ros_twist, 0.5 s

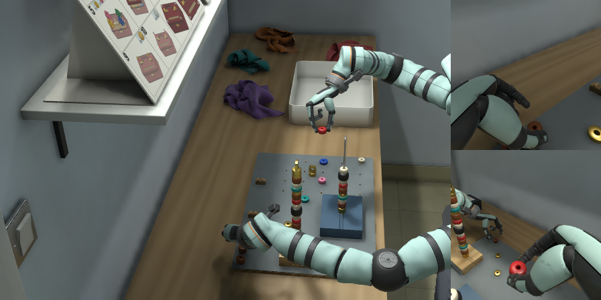R 566 -78 255, -12 56 -82, 98 21 0, 10, tips 14 22 104, 13 51 106, 6 38 53. L 752 159 55, -11 -56 -82, -98 20 -1, 25, tips 13 -13 104, 13 -65 106, 5 -36 62. Base. Camera 516 1463 1176, 17 -83 -54, -98 -17 -5

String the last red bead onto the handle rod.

right_twist: {linear: {x: -0.109, y: 0.131, z: 0.097}, angular: {x: -0.01, y: 0.00, z: 0.04}}
right_gripper: {position: 0.000}
right_thumb: {thumb_x: 0.000, thumb_y: 0.000, thumb_z: 0.000}
right_index: {index_x: 0.000, index_y: 0.000, index_z: 0.000}
right_middle: {middle_x: 0.000, middle_y: 0.000, middle_z: 0.000}
left_twist: {linear: {x: 0.000, y: 0.000, z: 0.000}, angular: {x: 0.00, y: 0.00, z: 0.00}}
left_gripper: {position: 0.025}
left_thumb: {thumb_x: 0.000, thumb_y: 0.000, thumb_z: 0.000}
left_index: {index_x: 0.000, index_y: 0.000, index_z: 0.000}
left_middle: {middle_x: 0.000, middle_y: 0.000, middle_z: 0.000}
cmd_vel: {linear: {x: 0.000, y: 0.000}, angular: {z: 0.000}}
